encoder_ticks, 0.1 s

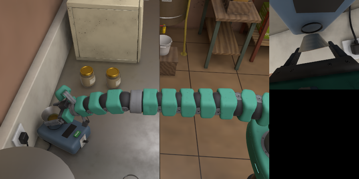R joints 19 31 -10 0 -12 9 12, 1011 -93 136, 87 -8 -48, 9 100 0, 95. Torso joints 331. Camera 622 628 1075, 3 -69 -72, -100 -6 2
2267,2401,1939,2048,1915,2147,2185,95,331

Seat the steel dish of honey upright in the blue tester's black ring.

2258,2400,1942,2055,1900,2139,2203,85,331
